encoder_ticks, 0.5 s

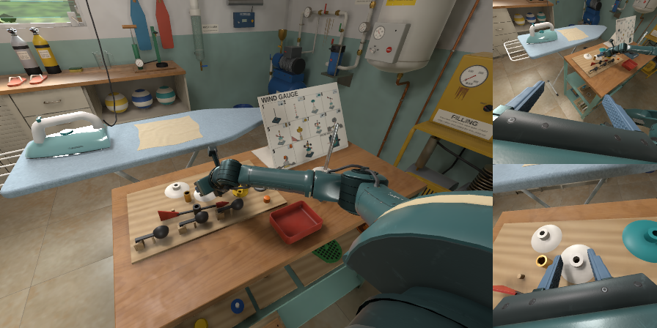R joints 51 45 -65 88 -149 48 46, 633 -253 48, 73 6 -68, 9 -100 1, 47. L joints -3 70 51 111 -64 90 -30, 370 389 390, 57 -62 -53, -77 -63 -9, 110. Torso joints 390. Base. Head -35 36. Camera 102 -50 534, 67 -46 -58, -57 -82 0
2627,2559,1312,3050,350,2598,2577,47,2018,2840,2624,3312,1319,3072,1708,110,390,0,0,2048,1651,2454

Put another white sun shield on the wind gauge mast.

2617,2545,1310,3022,339,2578,2576,47,2018,2840,2624,3312,1319,3073,1708,110,390,0,0,2048,1651,2454
